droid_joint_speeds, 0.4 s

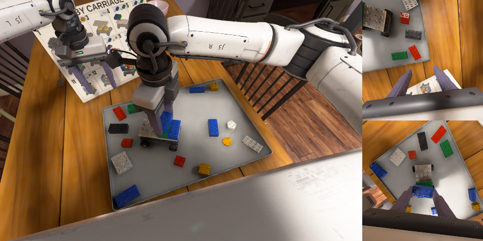R joints 78 18 -79 103 -99 100 28, 403 -32 888, -1 -1 -100, 82 -58 0, 62. L joints 92 16 -102 51 -81 82 -142, 610 152 866, 0 0 -100, -5 100 0, 70. Torso joints 334. Base. Head -14 57. Camera 138 -17 1290, 53 -13 -84, -24 -97 0

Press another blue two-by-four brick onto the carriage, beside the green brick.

[-0.03, -0.25, -0.11, -0.39, -0.10, -0.15, -0.62, 0.59, 0.00, 0.00, 0.00, 0.00, 0.00, 0.00, 0.00, 0.45, 0.000, 0.000, 0.000, 0.000, 0.00, 0.00]
